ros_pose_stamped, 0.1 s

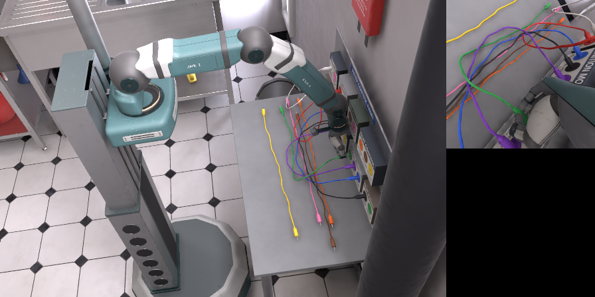R 662 -42 107, 18 -60 -78, 7 80 -60, 2, tips 18 35 106, 18 58 108, 7 45 64. Camera 326 -975 1359, -4 64 -76, 99 -9 -13
pose: {position: {x: 0.6621, y: -0.0420, z: 0.1068}, orientation: {x: 0.004, y: 0.943, z: -0.319, w: 0.097}}
gripper: {position: 0.0016}
thumb: {thumb_x: 0.0176, thumb_y: 0.0346, thumb_z: 0.1063}
index: {index_x: 0.0184, index_y: 0.0576, index_z: 0.1083}
middle: {middle_x: 0.0067, middle_y: 0.0447, middle_z: 0.0637}

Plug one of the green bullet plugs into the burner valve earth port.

pose: {position: {x: 0.6631, y: -0.0421, z: 0.1077}, orientation: {x: 0.004, y: 0.943, z: -0.319, w: 0.098}}
gripper: {position: 0.0000}
thumb: {thumb_x: 0.0177, thumb_y: 0.0383, thumb_z: 0.1046}
index: {index_x: 0.0192, index_y: 0.0530, index_z: 0.1057}
middle: {middle_x: 0.0068, middle_y: 0.0447, middle_z: 0.0638}
